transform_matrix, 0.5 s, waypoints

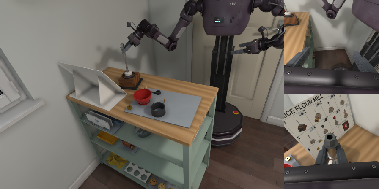R 516 -569 1149, 54 -62 -58, -75 -66 0, 21. L 289 103 1088, -31 -88 -36, -95 33 0, 110. Base. Camera 1443 98 1574, -69 -44 -58, -44 89 -15
right matrix: 0.381 -0.754 0.536 0.516 -0.433 -0.657 -0.617 -0.569 0.817 0.003 -0.576 1.149; gripper: 0.021
left matrix: -0.115 -0.945 -0.306 0.289 -0.337 0.327 -0.883 0.103 0.935 0.001 -0.356 1.088; gripper: 0.110
base: 0.000 0.000 0.000

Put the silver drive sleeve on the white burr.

right matrix: 0.382 -0.753 0.536 0.516 -0.436 -0.658 -0.614 -0.569 0.815 0.001 -0.579 1.086; gripper: 0.000
left matrix: -0.115 -0.945 -0.305 0.289 -0.336 0.326 -0.884 0.104 0.935 0.001 -0.355 1.088
base: 0.000 -0.001 0.001
